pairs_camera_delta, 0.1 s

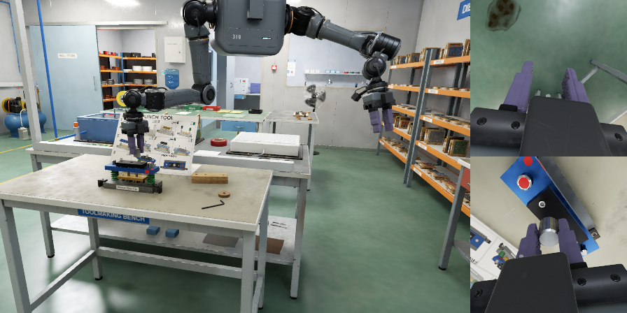R -401 -24 1217, -2 96 26, -64 19 -75, 27. L 507 -96 1023, 15 99 0, -93 15 -32, 42. Base. Camera 463, 2 -96 -26

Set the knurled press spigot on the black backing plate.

R: position x=-32 y=-2 z=+6 rotation rx=-0.2 ry=+2.3 rz=+1.1 grip=-27 | L: position x=+0 y=+0 z=+0 | base forward=+0 left=+0 turn_left=+0.0
